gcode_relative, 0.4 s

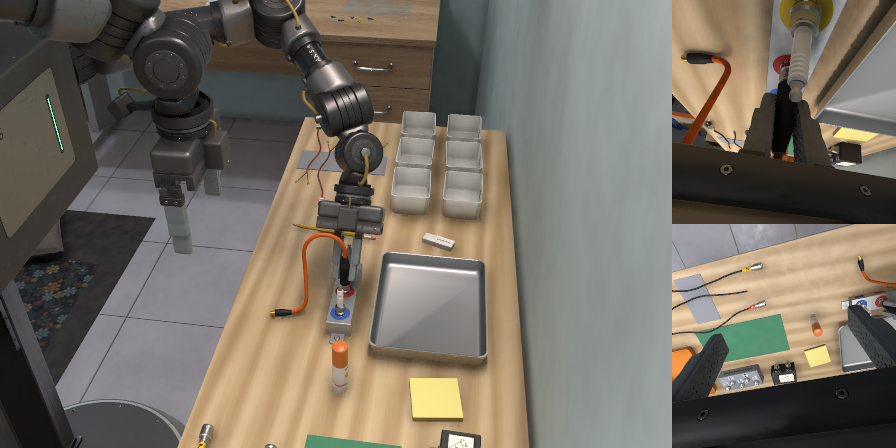R 436 -138 365, 0 0 -100, 0 100 0, 110. L 585 103 76, -3 -58 -82, 100 -5 0, 17. Camera 714 -799 881, -12 78 -61, 99 15 -1

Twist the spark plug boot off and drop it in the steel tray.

T2 G91 G1 X-0.3 Y-0.1 Z11.0 A0.0 B-0.1 C-0.5 S0.0
